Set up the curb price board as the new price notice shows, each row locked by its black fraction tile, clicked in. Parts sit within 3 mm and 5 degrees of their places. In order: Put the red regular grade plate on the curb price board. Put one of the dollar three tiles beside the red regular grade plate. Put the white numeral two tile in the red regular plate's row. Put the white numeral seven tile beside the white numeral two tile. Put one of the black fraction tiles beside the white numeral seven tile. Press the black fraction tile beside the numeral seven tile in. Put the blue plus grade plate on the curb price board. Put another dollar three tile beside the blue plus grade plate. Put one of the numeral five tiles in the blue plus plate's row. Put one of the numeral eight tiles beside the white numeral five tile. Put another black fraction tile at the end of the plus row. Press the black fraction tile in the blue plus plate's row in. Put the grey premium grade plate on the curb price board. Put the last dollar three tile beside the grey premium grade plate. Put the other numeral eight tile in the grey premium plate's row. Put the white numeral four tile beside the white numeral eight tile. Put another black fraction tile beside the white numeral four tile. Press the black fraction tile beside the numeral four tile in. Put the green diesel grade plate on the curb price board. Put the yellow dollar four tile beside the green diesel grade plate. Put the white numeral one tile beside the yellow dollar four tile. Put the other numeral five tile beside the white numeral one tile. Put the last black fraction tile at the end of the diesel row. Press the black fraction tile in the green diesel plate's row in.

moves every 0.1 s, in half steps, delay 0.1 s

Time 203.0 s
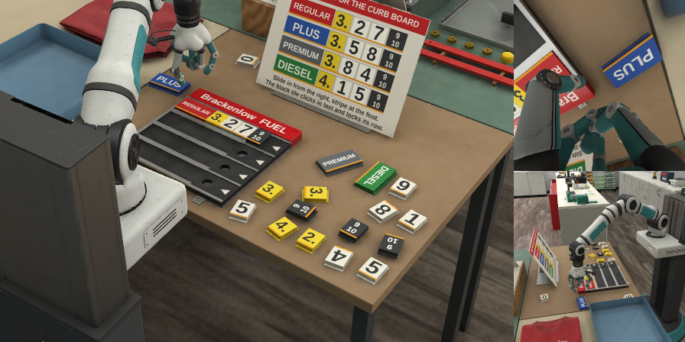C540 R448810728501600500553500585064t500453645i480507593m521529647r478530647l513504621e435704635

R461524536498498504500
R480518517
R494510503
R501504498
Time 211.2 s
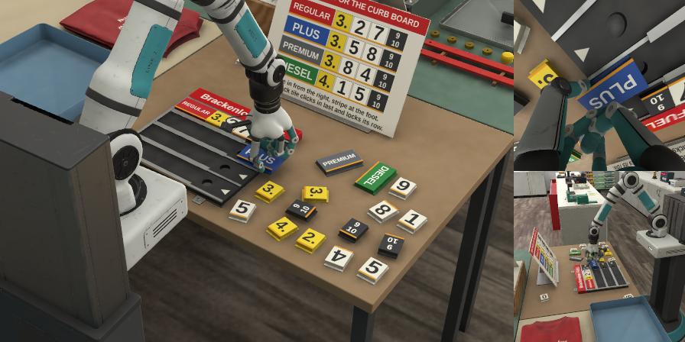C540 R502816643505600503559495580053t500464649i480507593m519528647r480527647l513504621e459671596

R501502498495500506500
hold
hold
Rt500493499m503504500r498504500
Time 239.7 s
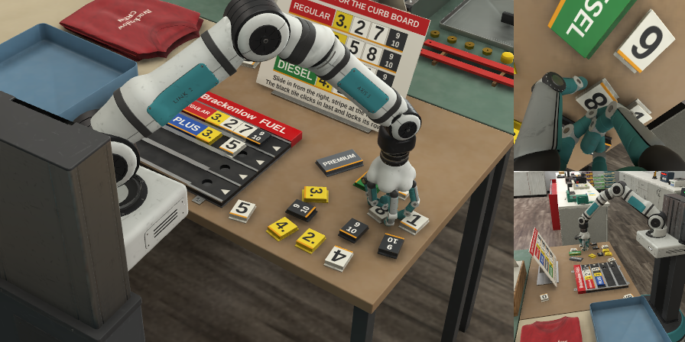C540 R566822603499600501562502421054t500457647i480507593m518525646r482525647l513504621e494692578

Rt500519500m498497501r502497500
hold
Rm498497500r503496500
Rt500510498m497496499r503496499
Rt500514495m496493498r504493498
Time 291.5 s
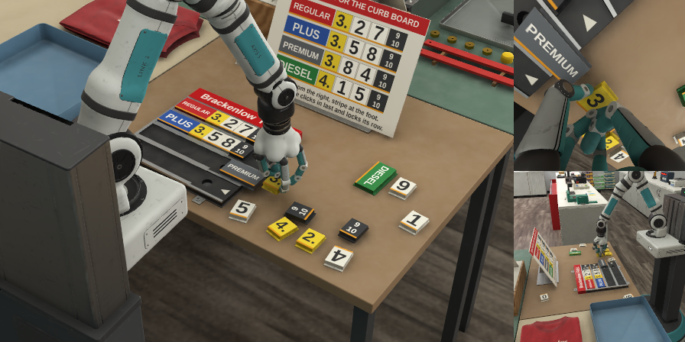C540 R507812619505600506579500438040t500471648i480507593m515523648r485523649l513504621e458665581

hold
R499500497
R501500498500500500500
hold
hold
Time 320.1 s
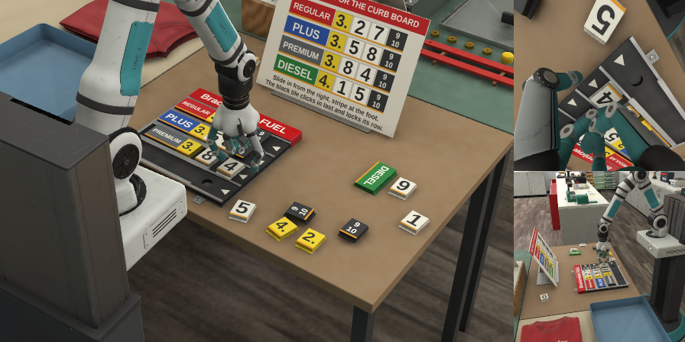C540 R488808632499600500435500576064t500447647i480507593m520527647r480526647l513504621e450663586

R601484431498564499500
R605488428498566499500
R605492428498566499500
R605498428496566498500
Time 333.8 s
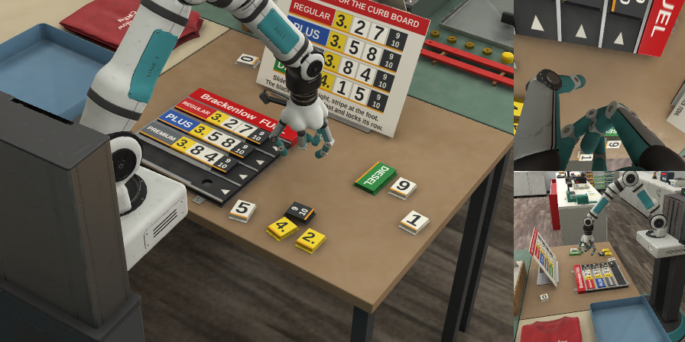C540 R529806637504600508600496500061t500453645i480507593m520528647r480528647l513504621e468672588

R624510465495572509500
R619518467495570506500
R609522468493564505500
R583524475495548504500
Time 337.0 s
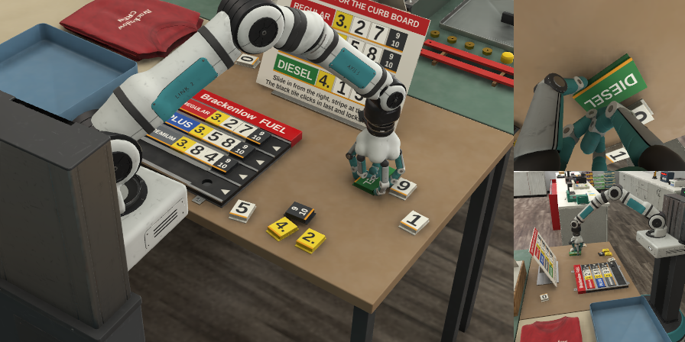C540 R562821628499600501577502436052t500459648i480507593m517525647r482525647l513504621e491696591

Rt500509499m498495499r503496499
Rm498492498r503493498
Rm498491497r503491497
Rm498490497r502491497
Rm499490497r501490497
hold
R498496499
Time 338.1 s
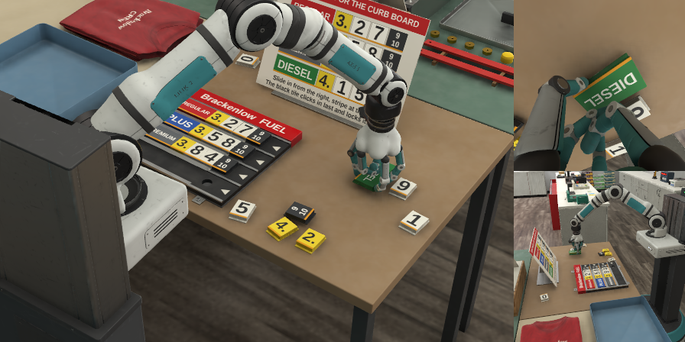C540 R561816628499600501577502437051t500459650i480507593m518524648r483524647l513504621e489691589

R446454492501468498500
R416472488501452498500
R397482485499440497500
R387484484499434497500
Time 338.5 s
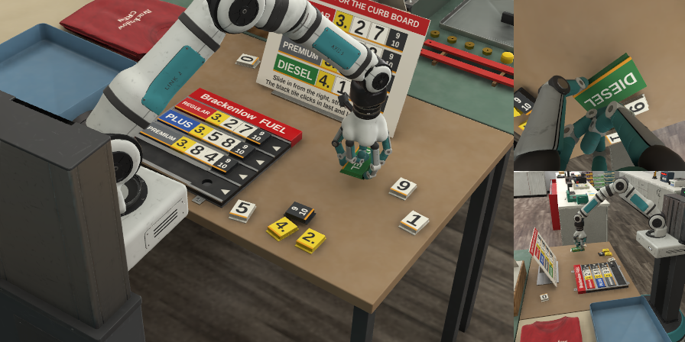C540 R548808626500600502592500460051t500459650i480507593m518524648r483524647l513504621e477678586

R383488482499432497500
R383492482501430498500
R383496482501430498500
R383500482499432497500
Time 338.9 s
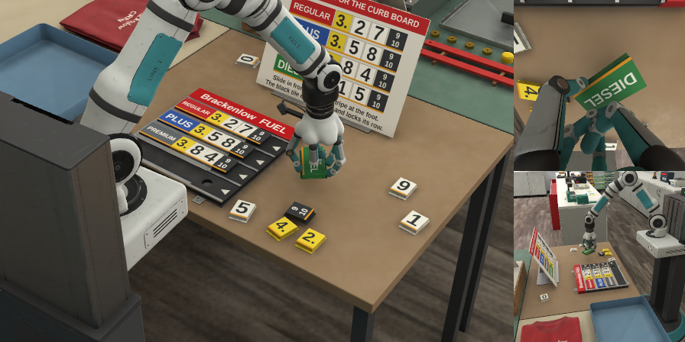C540 R523806623502600502599497512051t500459650i480507593m518524648r483524647l513504621e462667582

R385506483497432496500
R386510481499432497500
R390514481499436497500
R400516484499442497500
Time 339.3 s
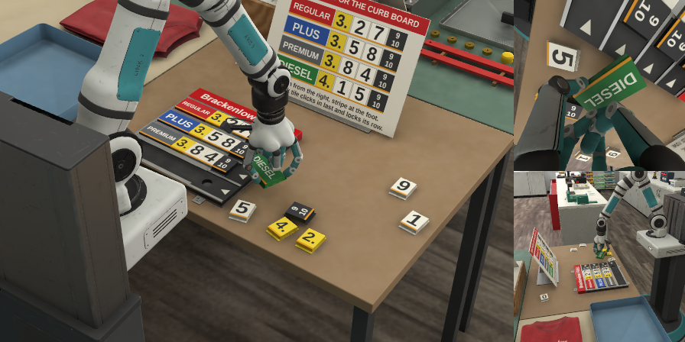C540 R497808619505600503580495559051t500459650i480507593m518524648r483524647l513504621e450661579

R425518488498454499500
R451516490498470499500
R476512494500484500500
R492508498
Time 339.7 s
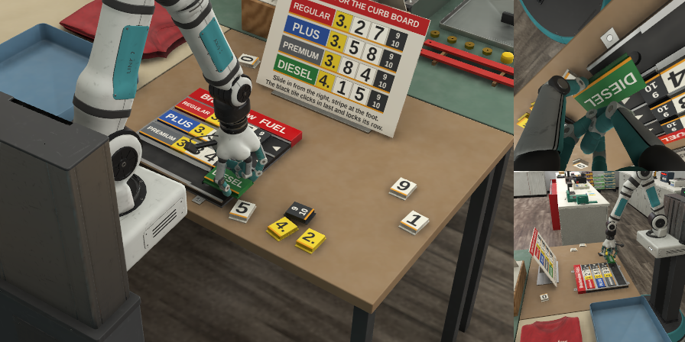C540 R483812617506600503559494581051t500459650i480507593m518524648r483524647l513504621e446660579

hold
hold
hold
R499498497
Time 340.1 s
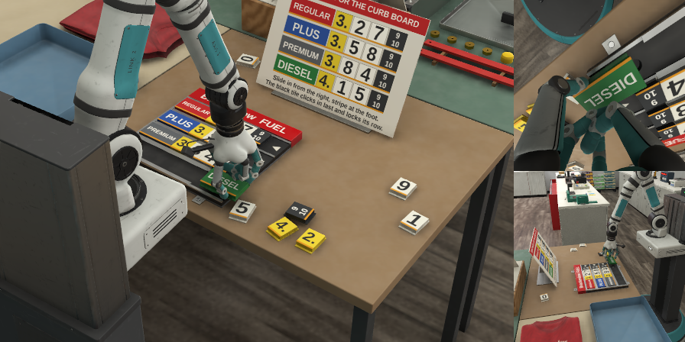C540 R482812617505600504558494581051t500459650i480507593m518524648r483524647l513504621e447660580

hold
R502502501499500502500
R504510502496500503500
R505514503
R504512502
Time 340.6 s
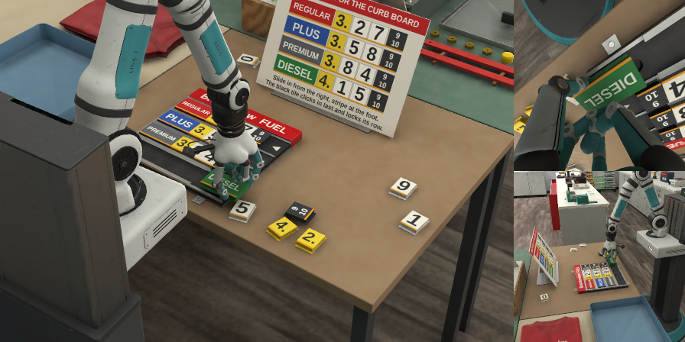C540 R483814618504600502558496581051t500459650i480507593m518524648r483524647l513504621e448661581

R501508498
R499504497
R497502496
R496500495500496500500
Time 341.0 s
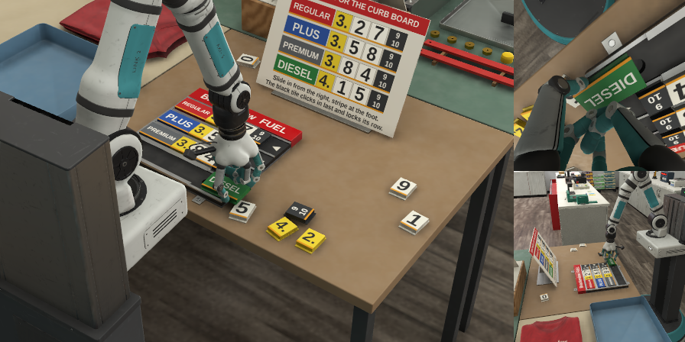C540 R483816618504600502558496581051t500459650i480507593m518524648r483524647l513504621e450662583

R496500495499496502500
R497502496495498504500
R500502496495500504500
hold
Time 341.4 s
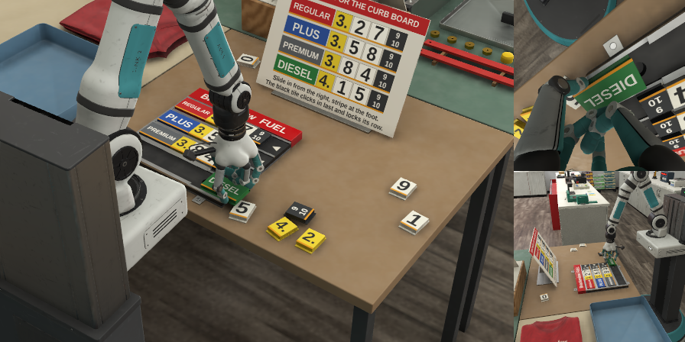C540 R483816618502600500557499582051t500459650i480507593m517524648r482523648l513504621e451663584

hold
Rt500492500m503504500r497504500
Rt500491499m502503499r498503499
Rm502503499
Rm503504500r497504500
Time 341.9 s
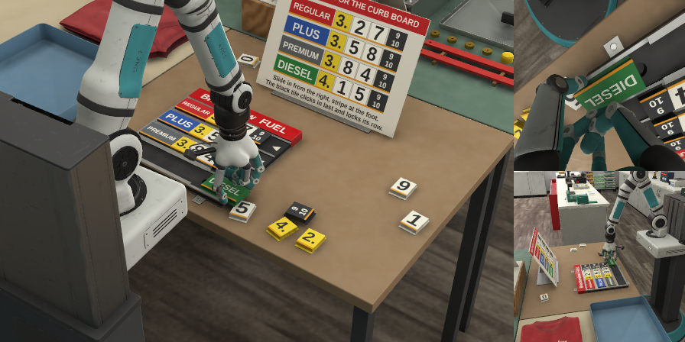C540 R482817617502600500557499582057t500454650i480507593m518526647r480525647l513504621e451663584

Rt500503498r498504500
Rt500505498r499503500
Rt500505499
Rt500503499
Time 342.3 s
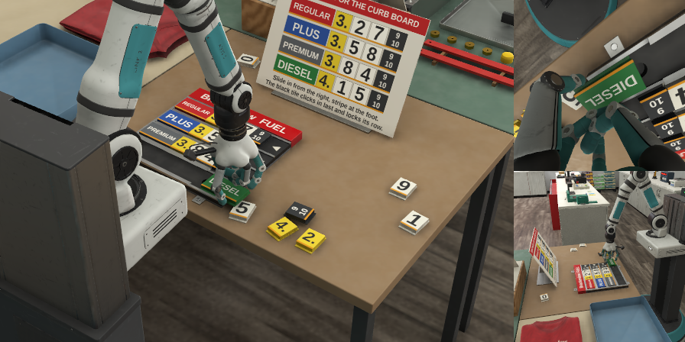C540 R482816617502600500557499582063t500454647i480507593m521530647r478529647l513504621e451663584

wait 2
Rt500501500
hold
R501500498
R502500496
hold
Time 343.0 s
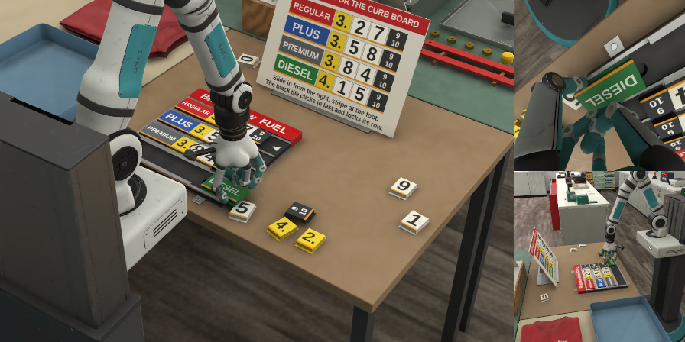C540 R483817617502600500557499582061t500457647i480507593m521530647r478529647l513504621e451663584

Rm501500499
hold
R498498499
R498488499
R501476498500502500500
R504470493500506500500
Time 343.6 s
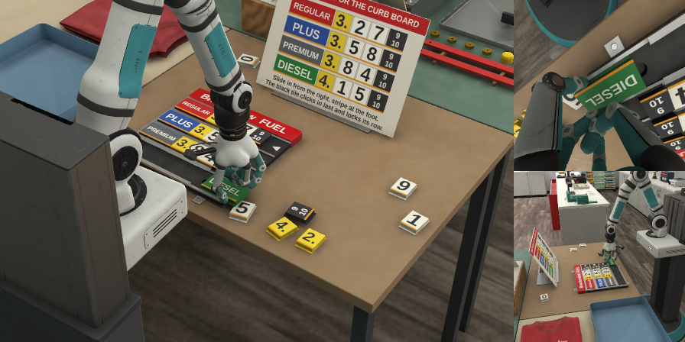C540 R483816617502600500557499582062t500457647i480507593m522530646r478529647l513504621e450662584

R508468488500514500500
R517476480502534501500
R528484472502556501500
R535490464501568503500
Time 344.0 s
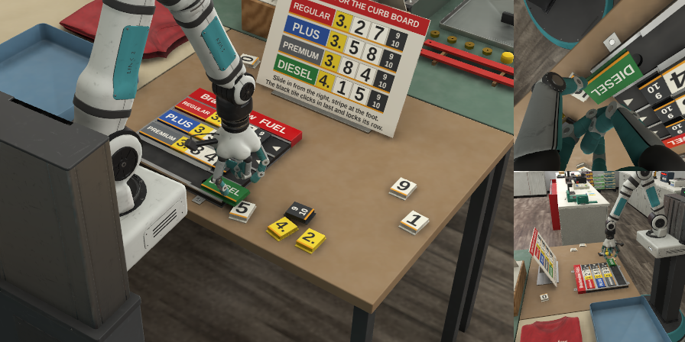C540 R485810615502600500567499574062t500457647i480507593m522530646r478529647l513504621e447660578

R539492459501574503500
R540494458500576500500
R539496459500578500500
R537498458500578500500
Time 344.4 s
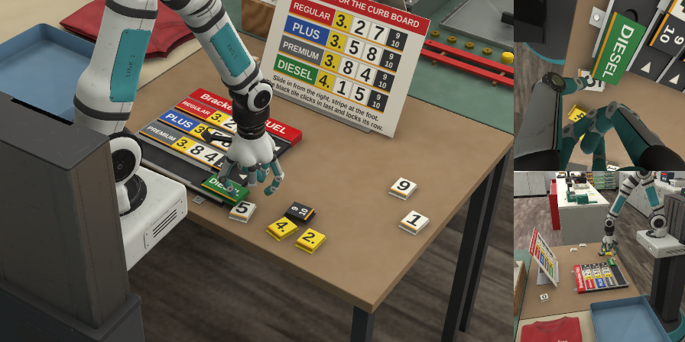C540 R494808606500600500598500521062t500457647i480507593m522530646r478529647l513504621e450659573

R537500458500576500500
R539502459500576500500
R539506459499576502500
R536510460499574502500
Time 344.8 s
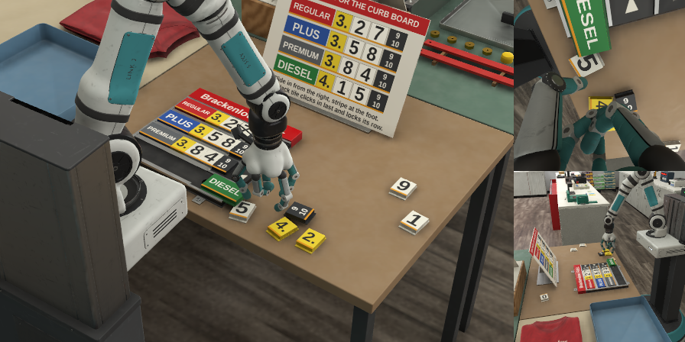C540 R501808598500600501595500470062t500457647i480507593m522530646r478529647l513504621e453660571

R533516463500566500500
R525520473500550500500
R516520481500534500500
R507516490500518500500
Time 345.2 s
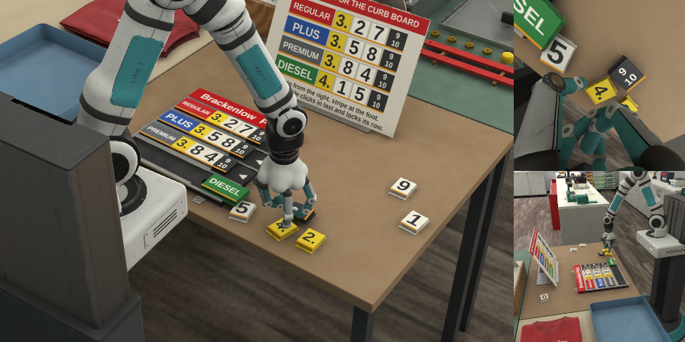C540 R509812590498600501568502427062t500457647i480507593m522530646r478529647l513504621e461663570

R502512496
hold
hold
hold
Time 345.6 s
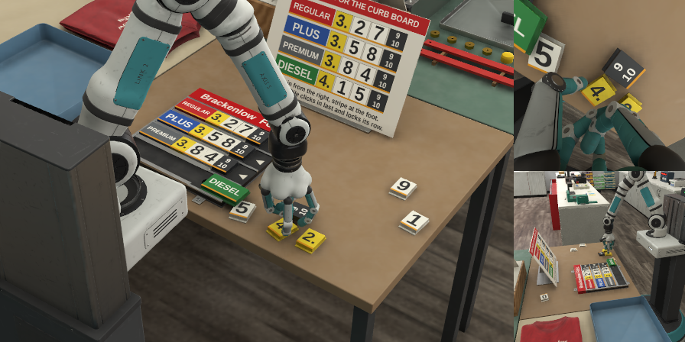C540 R509815590499600501564502423062t500457647i480507593m522530646r478529647l513504621e463664570

hold
R500510500
R500522500499500497500
R500526500
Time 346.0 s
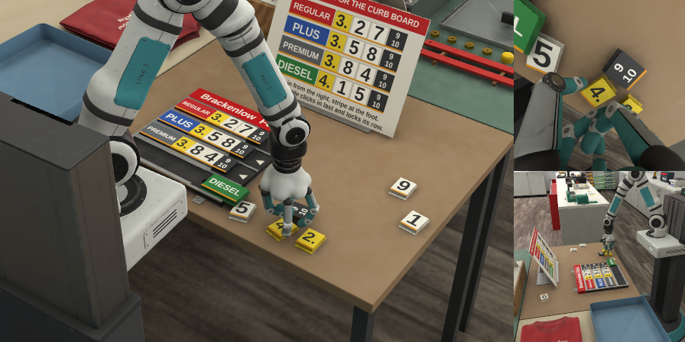C540 R509816590499600501564502423062t500457647i480507593m522530646r478529647l513504621e463664571

R498524499500500500500
R501518498
R499512497
hold
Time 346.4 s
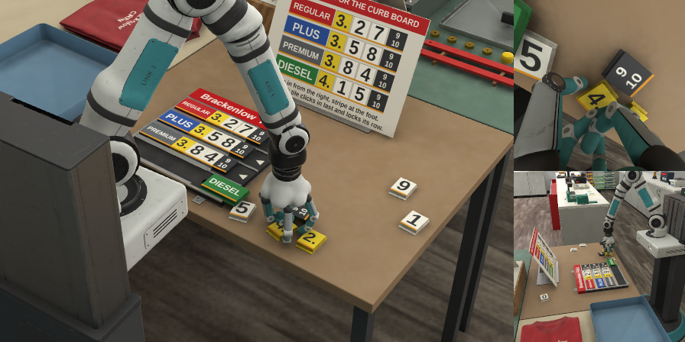C540 R510821590499600501564501423062t500457647i480507593m522530646r478529647l513504621e468667573

R498500499
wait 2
Rt500517501m496495501r504495500
hold
Rt500517499r503496500
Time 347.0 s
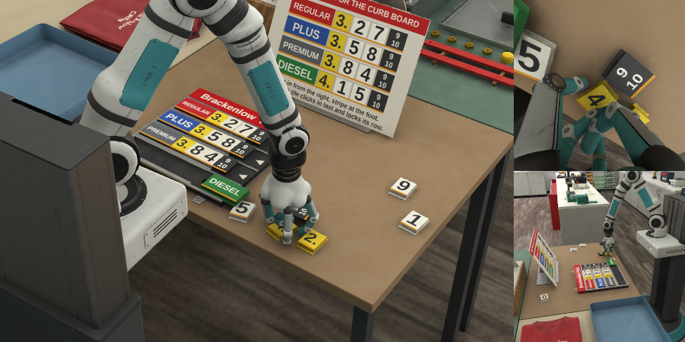C540 R509822590499600501564501423053t500466648i480507593m520528647r480527647l513504621e468667573

hold
Rt500513496m498496499r502497499
Rt500517494m497494497r503495498
Rt500520491m496492496r503493497
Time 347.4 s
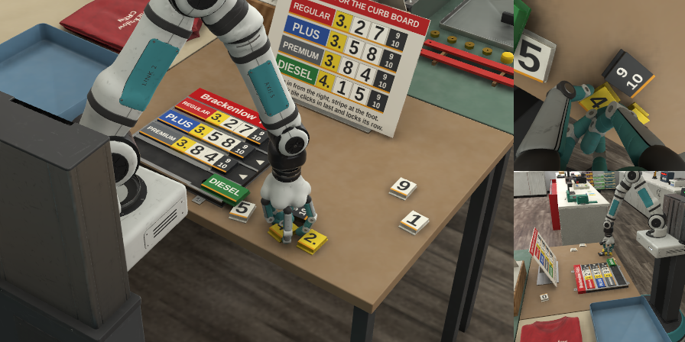C540 R509821590499600501564501423046t500474648i480507593m519527648r481527647l513504621e468667573

Rt500522489m496489495r503489496
Rt500522487m495485494r504485495
Rt500522486m495481493r504482494
hold
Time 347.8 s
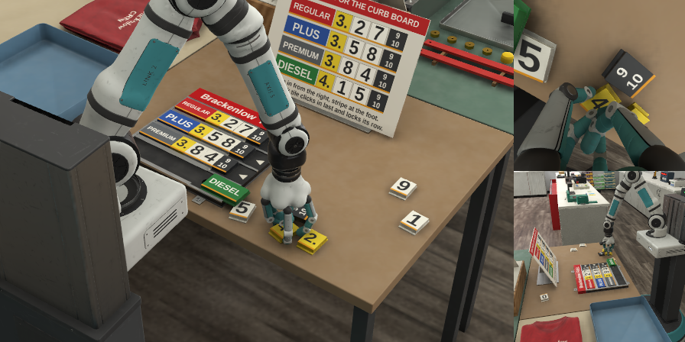C540 R509821590499600501564501423046t500477648i480507593m518529647r482529647l513504621e468667573

hold
R498480499
R498460499
R494446503501498498500
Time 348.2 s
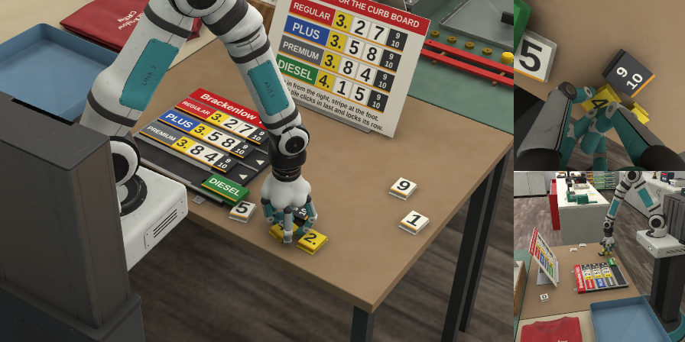C540 R509819590499600501564501423045t500477647i480507593m518529647r481529647l513504621e465665572

R487444511501494498500
R474458529502486496500
R459480544504480497500
R453498552505478496500
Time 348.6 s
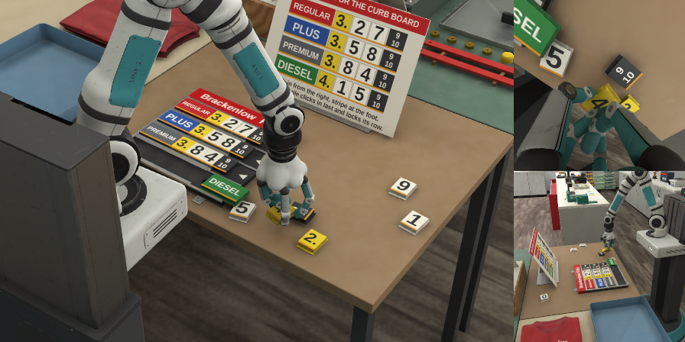C540 R506810593501600502568500427045t500477647i480507593m518529647r481529647l513504621e456661570

R451508551503476495500
R461514541503480495500
R475516527504488497500
R487514511503494499500
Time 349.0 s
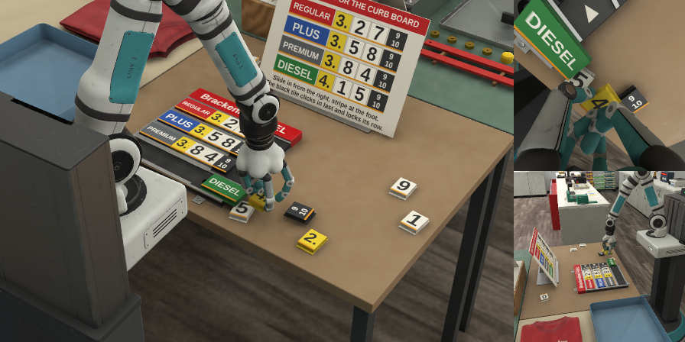C540 R496811605505600504580499440045t500477647i480507593m518529647r481529647l513504621e452660574

R495510502
R498504499
hold
hold
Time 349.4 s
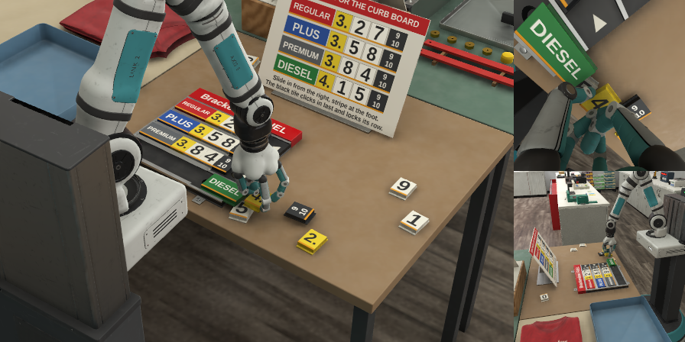C540 R495813606505600505581499441045t500477647i480507593m518529647r481529647l513504621e453661575

R500506500498500499500
R500514500
R497516501498500499500
R495512502
